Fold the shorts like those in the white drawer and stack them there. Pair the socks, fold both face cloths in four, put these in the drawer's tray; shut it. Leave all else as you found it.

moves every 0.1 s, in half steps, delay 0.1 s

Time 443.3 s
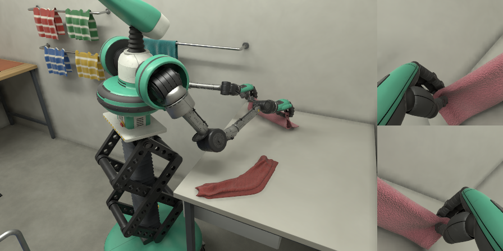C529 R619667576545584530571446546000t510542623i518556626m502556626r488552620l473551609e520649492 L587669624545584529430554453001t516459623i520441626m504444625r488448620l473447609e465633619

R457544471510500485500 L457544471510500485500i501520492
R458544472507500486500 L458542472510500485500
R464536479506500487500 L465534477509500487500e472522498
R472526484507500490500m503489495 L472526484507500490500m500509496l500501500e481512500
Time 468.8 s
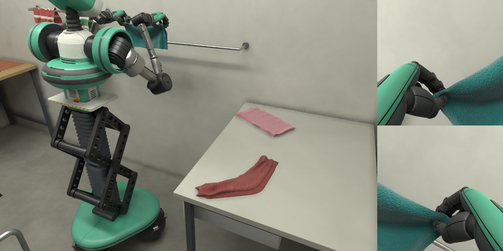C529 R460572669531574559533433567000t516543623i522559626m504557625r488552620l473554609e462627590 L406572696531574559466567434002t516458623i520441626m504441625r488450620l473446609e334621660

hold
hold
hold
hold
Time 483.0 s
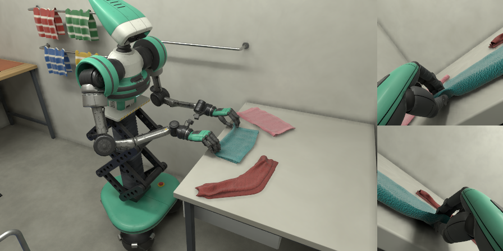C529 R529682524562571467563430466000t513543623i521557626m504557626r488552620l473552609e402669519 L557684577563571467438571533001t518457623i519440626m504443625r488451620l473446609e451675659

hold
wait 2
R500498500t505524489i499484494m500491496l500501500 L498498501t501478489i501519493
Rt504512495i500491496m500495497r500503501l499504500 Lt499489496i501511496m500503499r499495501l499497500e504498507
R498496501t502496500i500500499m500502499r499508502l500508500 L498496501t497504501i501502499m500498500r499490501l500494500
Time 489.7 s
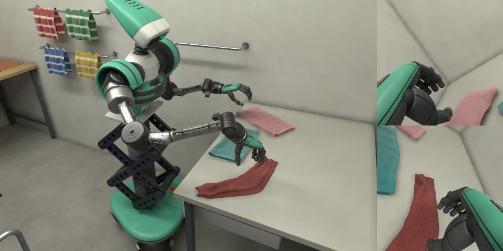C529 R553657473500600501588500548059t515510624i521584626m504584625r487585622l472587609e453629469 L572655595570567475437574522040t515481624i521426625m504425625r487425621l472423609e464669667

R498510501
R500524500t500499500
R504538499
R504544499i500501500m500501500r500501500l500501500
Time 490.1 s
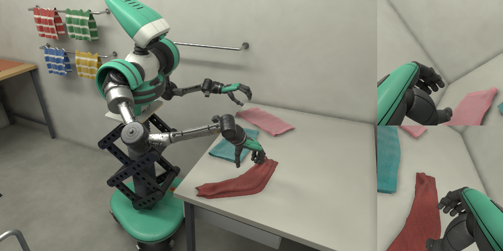C529 R553661473500600501588500548060t515509624i521584626m504584625r487585622l472587609e452630470 L571655595570567475437574522040t515481624i521426625m504425625r487425621l472423609e464669667

R502550499
R502548499
R504548499
R504548499498500501500
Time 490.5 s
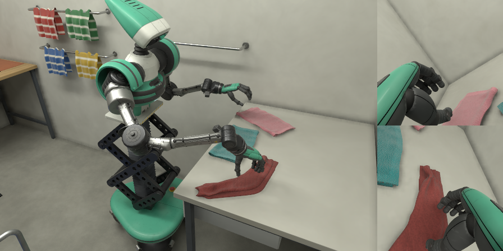C529 R554671472500600501588500548061t515509624i521585626m504585625r487585622l472588609e452634471 L572655595570567475437574522040t515481624i521426625m504425625r487425621l472423609e464669667

R502540499
R500530500
R500516500
hold
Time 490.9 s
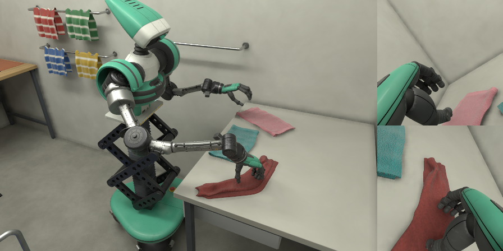C529 R554679472500600500588500548061t515509624i521585626m504585625r487585622l472588609e453636473 L572655595570567475437574522040t515481624i521426625m504425625r487425621l472423609e464669667

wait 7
R500502500
R500504500
R501506502
R501506502
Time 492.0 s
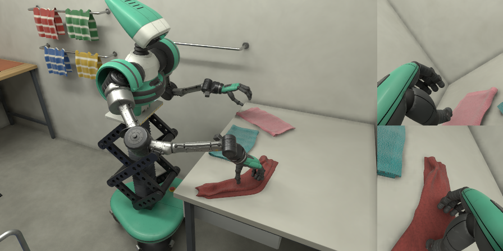C529 R555680472500600500588500548061t515509624i521585626m504585625r487585622l472588609e453637473 L572655595570567475437574522040t515481624i521426625m504425625r487425621l472423609e464669667

R498506501
R498506501
R500506500
R500504500
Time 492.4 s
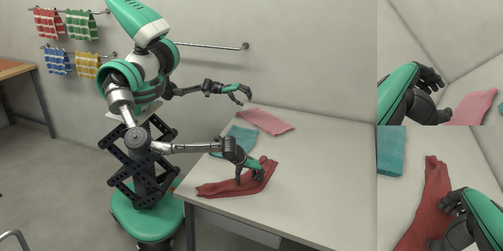C529 R555681472500600500588500548061t515509624i521585626m504585625r487585622l472588609e453637473 L572655595570567475437574522040t515481624i521426625m504425625r487425621l472423609e464669667

hold
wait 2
R500502500
R500504500
R500506500
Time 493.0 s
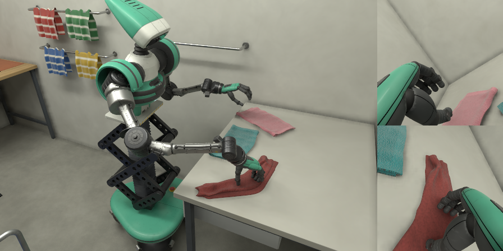C529 R555682472500600500588500548061t515509624i521585626m504585625r487585622l472588609e453637474 L572655595570567475437574522040t515481624i521426625m504425625r487425621l472423609e464669667

Rm501501500
R498504501
R498506501
hold
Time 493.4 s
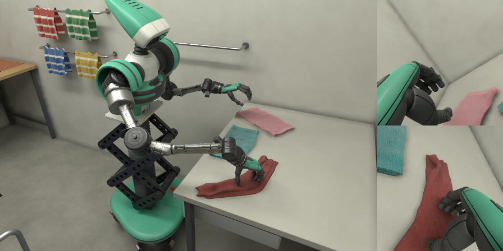C529 R555682472501600500588499548061t515509624i521585626m504585625r487585622l472588609e453638474 L571655595570567475437574522040t515481624i521426625m504425625r487425621l472423609e464669667

Rt501499500
hold
Ri499500500
Rt500502500i500498500m500498500r500498500l500498500
Rt501511500i500495500m500497500r500494500l500494500
R500506500t501522497i500489499m500494499
Rt502528495i500485498m500492499r500495500l500496500
Rt501518497i500488499m500492500r500494500l500494500
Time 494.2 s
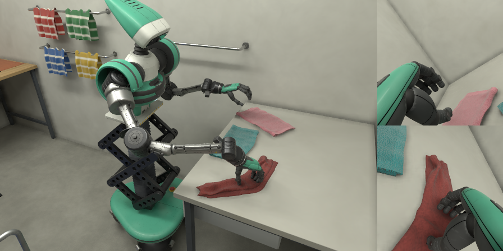C529 R555682472501600500588499548048t516518624i521581625m504582625r487581622l472582609e453638474 L571655595570567475437574522040t515481624i521426625m504425625r487425621l472423609e464669667

Rt500505499m500493500r500492500l500492500
Rt499497502m500495501r500491500l500491500
R497506499t499495502m500496501r500492500l500493500
Rt499495502l500495500
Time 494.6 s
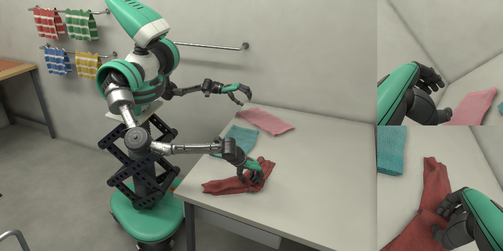C529 R555682472500600500588500548023t516533622i521570624m504573624r487572622l472574609e453638474 L571655595570567475437574522040t515481624i521426625m504425625r487425621l472423609e464669667

Rr500496500l500496500
R499508498t500497501i500500501
Rt500494501i500502501m500501501r500502500l500502500
Rt500489501i500506501m500505501r500508500l500509500
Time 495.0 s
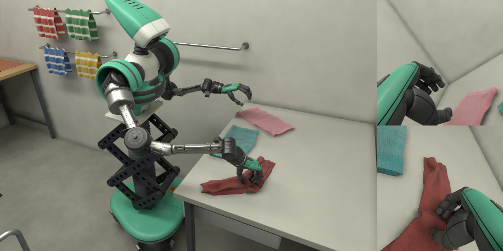C529 R555682472501600500588499548026t515529624i521569625m504570625r487567622l472568609e453638474 L571655595570567475437574522040t515481624i521426625m504425625r487425621l472423609e464669667

Rt500487501i500509501m500508501r500512500l500512500
Rt500488500i500509500m500508500r500510500l500510500
R500508500t500491500i500508500m500507500
R500506500t500493500i500507500m499506500
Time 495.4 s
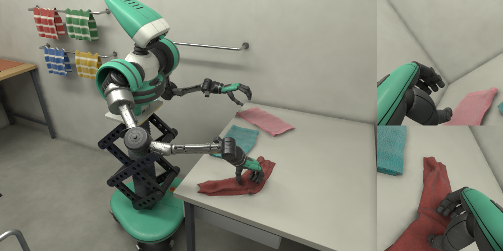C529 R555682472501600500588499548046t515516624i521577625m504577624r487579622l472581610e453638474 L571655595570567475437574522040t515481624i521426625m504425625r487425621l472423609e464669667

Rm499505501
Rt500501500i500500501m500500501r500498500l500499500
Rt500514499i500494500m500498500r500495500l500495500
R498508501t502530494i500485498m500493499
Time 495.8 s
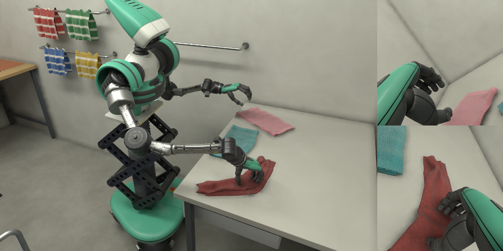C529 R555682472501600500588499548051t515513624i521579626m504580625r487578622l472581610e453638474 L571655595570567475437574522040t515481624i521426625m504425625r487425621l472423609e464669667

Rt504542486i500477495m500489498l500496500
Rt503532488i500481495m501488498r500495500l500495500
R499504498t501512496i500489497m501492499r500493500l500493500
R499504498t500499502i499494499m500495500r500492500l500492500
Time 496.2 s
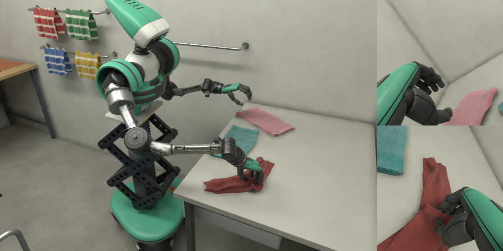C529 R555683472500600500588500548005t517547617i521564623m504568623r487572622l472574610e453638474 L572655595570567475437574522040t515481624i521426625m504425625r487425621l472423609e464669667

Rt499494504i499496500m500498501r500494500l500493500
R500506500t499492504i500497500r500495500
Rt499492503i500499500r500496500l500496500
R497508499t500494502i500500501m500500501
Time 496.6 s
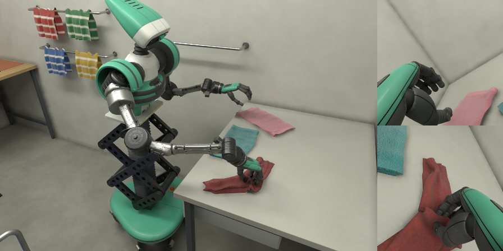C529 R555683472500600500588500548009t516540621i521563624m504565624r487564622l472566610e453638474 L571655595570567475437574522040t515481624i521426625m504425625r487425621l472423609e464669667

Rt500493502i500502501m500502501r500501500l500501500
Rt500489502i500506501m500505501r500506500l500507500
R499508498t500486502i500509501m500506501r500509500l501509500
Rt500488501i500509501m500506501r500508500l500508500
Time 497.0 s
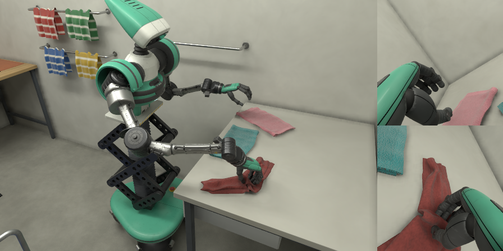C529 R555682472501600500588499548020t515531623i521565624m504567624r487566622l472569610e453638474 L571655595570567475437574522040t515481624i521426625m504425625r487425621l472423609e464669667

Rt499490501i500508501m500505501
Rt499492501i501506501m500504501
R498508501i501506501
Rt500500501i500501501m500500501r500498500l500498500
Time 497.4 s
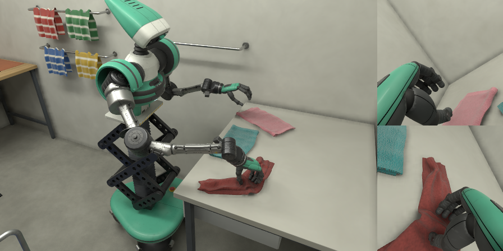C529 R555682472501600500588500548036t515520624i521572625m504572625r487573622l472575610e453638474 L571655595570567475437574522040t515481624i521426625m504425625r487425621l472423609e464669667

R500508500t501509499i500497500r500495500l500495500
Rt502526494i500488498m500495499
Rt504539485i499480494m500490497r500496500l500496499
R497506499t504534485i499481494m500489497r500497500l500497499
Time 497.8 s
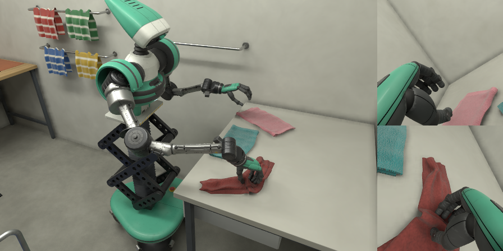C529 R555682472500600500588500548016t516536622i521565624m504569624r487568622l472570610e453638474 L571655595570567475437574522040t515481624i521426625m504425625r487425621l472423609e464669667

R497504499t502517492i499488496r500495500l500495500
Rt502510497i500490498m500495500
R500506500t501508498i500490498r500496500l500496500
Rt501504499i500492498r500496500l500496500
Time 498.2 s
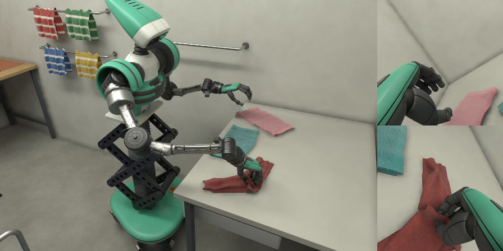C529 R555682472500600500588500548004t516544619i521563624m504563624r487563622l472565609e453638474 L571655595570567475437574522040t515481624i521426625m504425625r487425621l472423609e464669667

R499508498t500501500i500494499m500497500r500496500
Rt500500501i500495499m500498500l501497500
Rt500497502i500497500r500500499l501500500
Rt499490503i500503501m500500501r500502499l500502500
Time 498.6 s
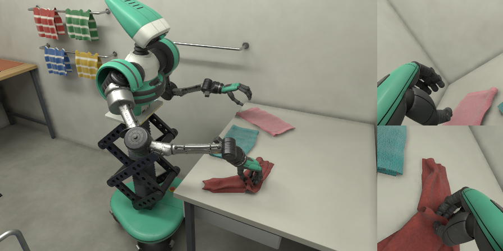C529 R555682472501600500588499548005t516541621i521561624m504562624r487559622l472561609e453638474 L571655595570567475437574522040t515481624i521426625m504425625r487425621l472423609e464669667

R497508499t500498501i500499500r500499500l500499500
Rt501510496i500494498m500497499
Rt502521491i500489496m500495498
Rt503523490i499488496m500494498
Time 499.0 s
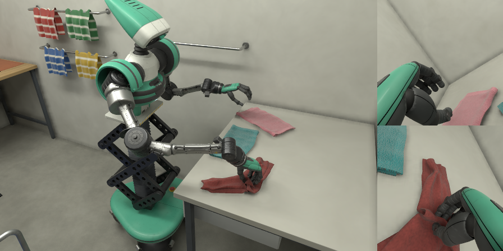C529 R555682472501600500588499548005t516540622i521560624m504560624r487559622l473560609e453638474 L571655595570567475437574522040t515481624i521426625m504425625r487425621l472423609e464669667

R499506498t505532482i499482493m501492497
Rt505533481i499480492m501491497r500499500
Rt505534479i499479491m500490496r500498500l500499500
Rt505534479i499478491l500498500
Rm500489496r500498500l500498500
Rt507535479i502477491l500498500
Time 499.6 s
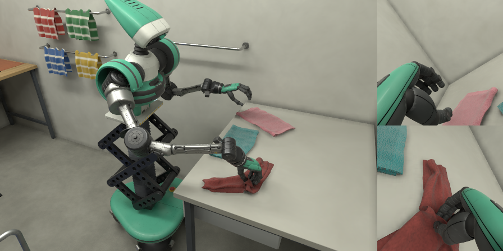C529 R555682472500600500588500548002t514543622i518560624m503559624r487557622l473559609e453638474 L571655595570567475437574522040t515481624i521426625m504425625r487425621l472423609e464669667

R498508501t506535478i499477490r500498500
Rt506536478i501476490m501489495l500499500
Rl500499500
Rr501499500l500499500
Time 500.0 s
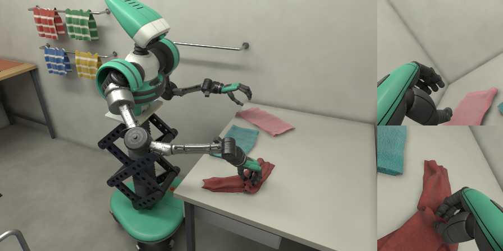C529 R555682472501600500588499548001t517543622i523560625m504558624r487555622l473557609e453638474 L571655595570567475437574522040t515481624i521426625m504425625r487425621l472423609e464669667

Rm501489495r501498500l500499500
R499508498i498476489
Rt505537477l500499500
hold
Ri499475489m501489495
hold
Rm501488495
R500508500
hold
